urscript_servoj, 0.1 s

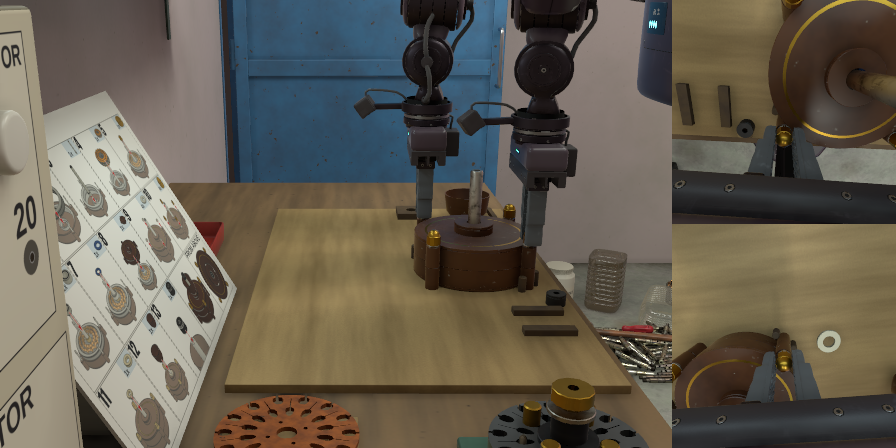R joints 99 23 -111 104 -71 4 -7, 430 -65 925, 0 0 -100, -4 -100 0, 17. L joints 110 19 -120 129 -60 1 13, 306 60 925, 0 0 -100, -4 -100 0, 17. Torso joints 761. Base. Camera 552 954 1214, 0 -96 -29, -100 0 0
servoj([1.7347, 0.3988, -1.9372, 1.8236, -1.2454, 0.0697, -0.1197]) # right
rq_move(216) # right
servoj([1.9232, 0.3241, -2.0978, 2.2508, -1.0495, 0.0156, 0.2334]) # left
rq_move(216) # left
set_torso([0.761])
set_base([0.000, 0.000, 0.0000])

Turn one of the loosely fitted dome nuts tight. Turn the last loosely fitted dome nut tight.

servoj([1.7410, 0.3950, -1.9448, 1.8243, -1.2376, 0.0724, 0.3240]) # right
rq_move(234) # right
servoj([1.9671, 0.2950, -2.1407, 2.2492, -0.9958, 0.0335, -0.2006]) # left
rq_move(233) # left
set_base([0.000, 0.000, -0.0002])
